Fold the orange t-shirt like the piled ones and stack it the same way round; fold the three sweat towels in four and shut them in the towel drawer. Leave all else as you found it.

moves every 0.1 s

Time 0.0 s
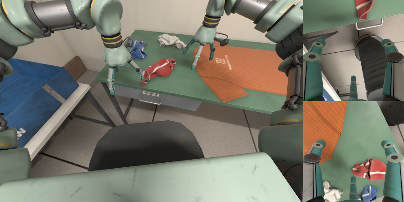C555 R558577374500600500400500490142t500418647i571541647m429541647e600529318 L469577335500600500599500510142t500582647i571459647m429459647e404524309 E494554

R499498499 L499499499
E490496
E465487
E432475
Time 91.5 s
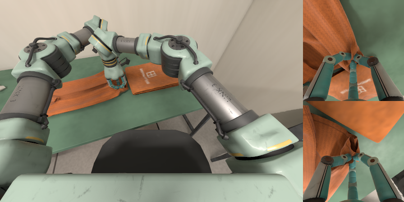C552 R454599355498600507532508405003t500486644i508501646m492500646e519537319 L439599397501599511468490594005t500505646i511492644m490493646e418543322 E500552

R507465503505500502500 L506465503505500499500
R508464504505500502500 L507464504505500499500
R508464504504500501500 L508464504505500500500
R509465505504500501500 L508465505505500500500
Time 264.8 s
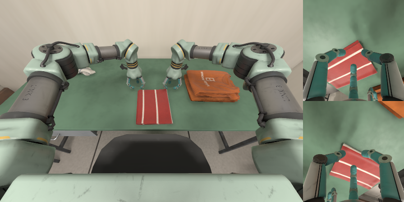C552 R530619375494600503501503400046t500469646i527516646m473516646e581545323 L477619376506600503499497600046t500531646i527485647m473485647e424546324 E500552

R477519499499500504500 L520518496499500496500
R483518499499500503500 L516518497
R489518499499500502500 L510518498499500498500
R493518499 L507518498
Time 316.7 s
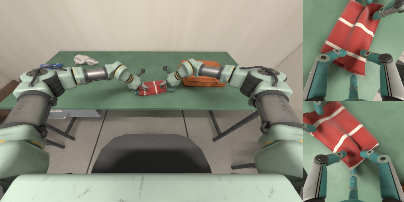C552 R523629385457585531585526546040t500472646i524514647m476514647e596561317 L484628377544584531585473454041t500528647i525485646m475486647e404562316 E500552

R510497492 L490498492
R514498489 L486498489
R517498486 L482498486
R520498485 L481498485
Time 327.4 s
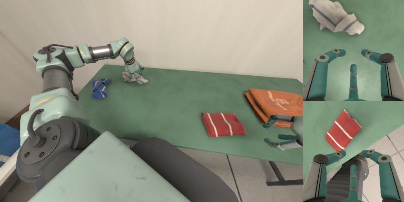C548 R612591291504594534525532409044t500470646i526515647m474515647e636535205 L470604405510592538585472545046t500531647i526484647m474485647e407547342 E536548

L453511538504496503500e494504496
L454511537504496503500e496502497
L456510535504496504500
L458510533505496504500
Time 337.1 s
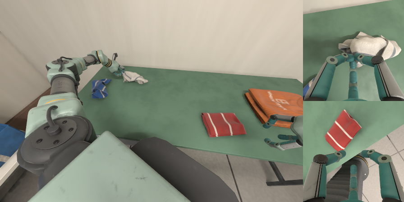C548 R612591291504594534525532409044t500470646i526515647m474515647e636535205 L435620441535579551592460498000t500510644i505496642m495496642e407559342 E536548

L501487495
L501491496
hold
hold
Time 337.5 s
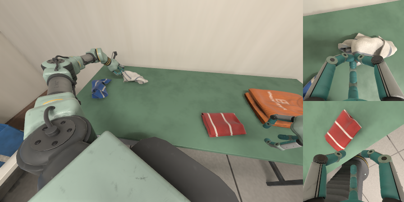C548 R612591291504594534525532409044t500470646i526515647m474515647e636535205 L436617440535579551592460498000t500510644i505496642m495496642e406557341 E536548

hold
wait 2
L501491496499498499500
L502484494498496498500
L503477491497495497500
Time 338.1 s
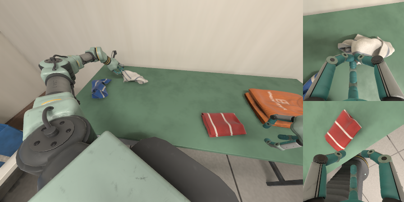C548 R612591291504594534525532409044t500470646i526515647m474515647e636536205 L436614439535579550591459501000t500510644i505496642m495496642e405556340 E536548

L503473489497494496500
L503470488497494496500
L504467487497494496500
L505465487496494496500
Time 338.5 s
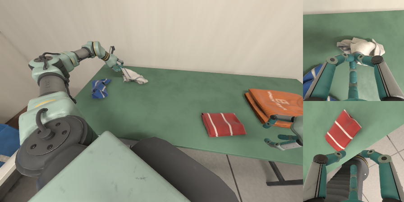C548 R612591291504594534525532409044t500470646i526515647m474515647e636536205 L437605436535579550589455509000t500510644i505496642m495495642e401553338 E536548

L505463486496494496500
L506461485496494496500
L505460484497494496500
L506460484497494496500
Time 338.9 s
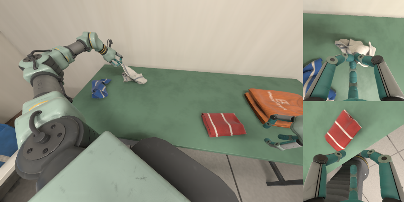C548 R613591291504594534525532409044t500470646i526515647m474515647e636536205 L439593431535580549586451517000t500510644i505497642m495495642e398551335 E536548

L506460483497494496500
L507461483496494496500
L507462482496494496500
L508463481496493496500
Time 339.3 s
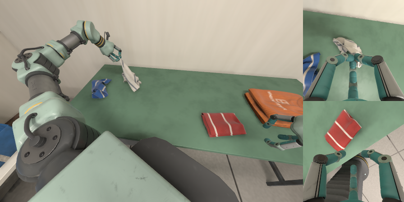C548 R613591291504594534525532409044t500470646i526515647m474515647e636536205 L441581426536580548582448525000t500510644i505497642m495495642e396549333 E536548

L508463480496492496500
L510463479495492495500
L511462478495492495500
L513462476495492495500e502490500
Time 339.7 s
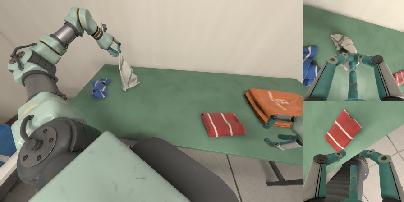C548 R613591291504594534525532409044t500470646i526515647m474515647e636536205 L444569420536581547576446535000t500510644i506497642m495495642e395547332 E536548

L514461475495492495500e501489499
L515461474495491495500i472516473
L516461473495491494500
L517462472495491494500
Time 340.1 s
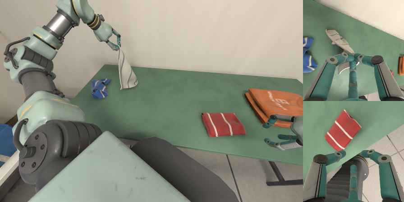C548 R613591291504594534525532409044t500470646i526515647m474515647e636535205 L449557412536581547569443545000t500510644i506497642m495495642e395544332 E536548

L518462471495492495500
L518463470495492495500
L519463470495492495500
L518464470495492495500
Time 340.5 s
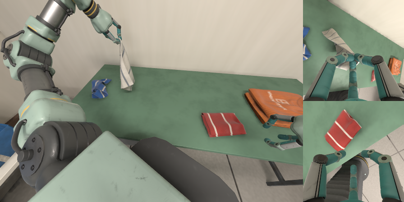C548 R612591291504594534525532409044t500470646i526515647m474515647e636535205 L455546403537581545561442555000t500510644i506497642m496495642e396540333 E536548

L519465470495492495500
L518468471495492495500
L519469471495492494500
L519471471496493495500
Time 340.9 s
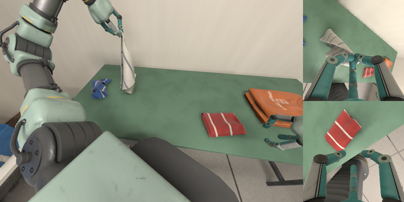C548 R612591291504594534525532409044t500470646i526515647m474515647e636535205 L461536394537581545552442563000t500510644i506497642m496495642e399536334 E536548

L519471471496495495500
L520472470496496496500
L521472468496497496500
L523473467496497496500
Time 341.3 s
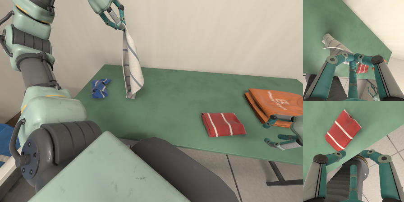C548 R612591291504594534525532409044t500470646i526515647m474515647e636535205 L468527384539581543546442568000t500510644i506497642m496495642e402530335 E536548

L523473466497497496500
L524473466497497496500
L524473466497497496500
L524474466496497496500e516477502
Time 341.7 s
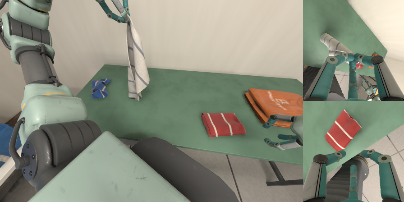C548 R612591291504594534525532409044t500470646i526515647m474515647e636535205 L476519374541581541541443571000t500510644i506497642m496495642e406524336 E536548

L524475466496497496500e516477501
L523477467496497496500
L523478469496497496500
L521480470496497495500
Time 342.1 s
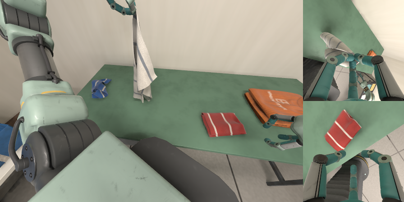C548 R612590291504594534525532409044t500470646i526515647m474515647e636535205 L484511363543581539535445575000t500510644i506497642m496495642e411517337 E536548

L520481473497497495500
L518483475497497496500
L516484478496497496500
L513486481496497496500
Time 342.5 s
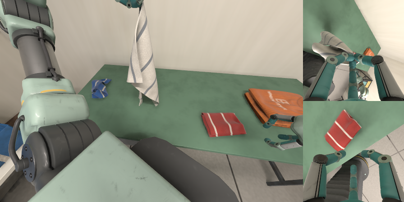C548 R612590291504594534525532409044t500470646i526515647m474515647e636535205 L490506356546580538530446579000t500510644i506497642m496495642e416512337 E536548

L510489485496497496500
L506492489498498497500
hold
hold
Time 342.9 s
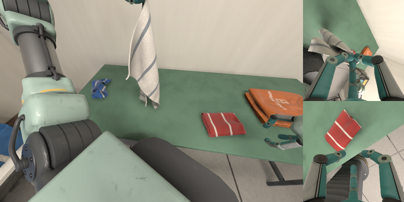C548 R612590291504594534525532409044t500470646i526515647m474515647e636535205 L492504353548580537527447581000t500510644i506497642m496495642e418510337 E536548

hold
hold
L500499499
hold
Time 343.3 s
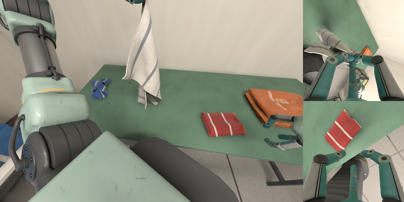C548 R612590291504594534525532409044t500470646i526515647m474515647e636535205 L492504353548580537526447581000t500510644i506497642m496495642e418510337 E536548

L500500500
hold
hold
hold
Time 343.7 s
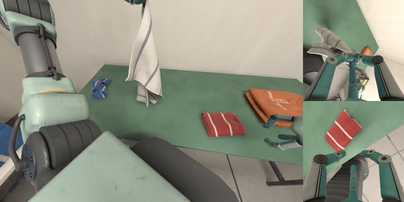C548 R612590291504594534525532409044t500470646i526515647m474515647e636535205 L492504353548580537527447581000t500510644i506497642m496495642e418510337 E536548

hold
hold
hold
hold
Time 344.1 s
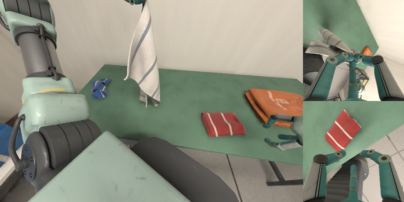C548 R612590291504594534525532409044t500470646i526515647m474515647e636535205 L492504353548580537527447581000t500510644i506497642m496495642e418510337 E536548

hold
hold
hold
hold
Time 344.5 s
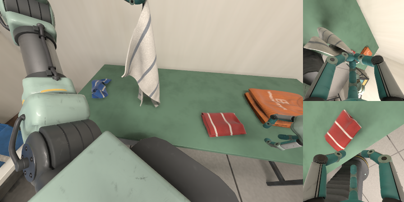C548 R612590291504594534525532409044t500470646i526515647m474515647e636535205 L492504353548580537527447581000t500510644i506497642m496495642e418510337 E536548

hold
hold
hold
hold
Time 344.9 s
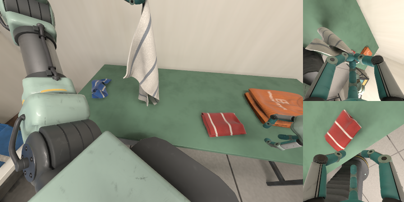C548 R612590291504594534525532409044t500470646i526515647m474515647e636535205 L492504353548580537527447581000t500510644i506497642m496495642e418510337 E536548

hold
hold
hold
hold
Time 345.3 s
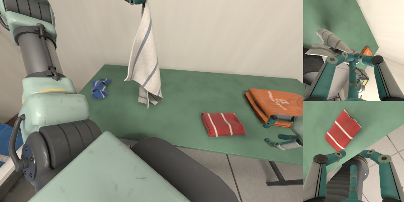C548 R612590291504594534525532409044t500470646i526515647m474515647e636535205 L492504353548580537527447581000t500510644i506497642m496495642e418510337 E536548

hold
hold
hold
hold
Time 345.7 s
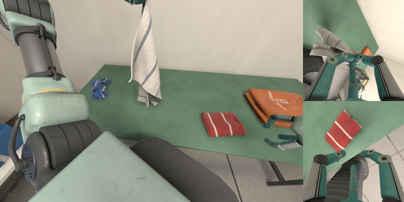C548 R612590291504594534525532409044t500470646i526515647m474515647e636535205 L492504353548580537527447581000t500510644i506497642m496495642e418510337 E536548

hold
hold
hold
hold
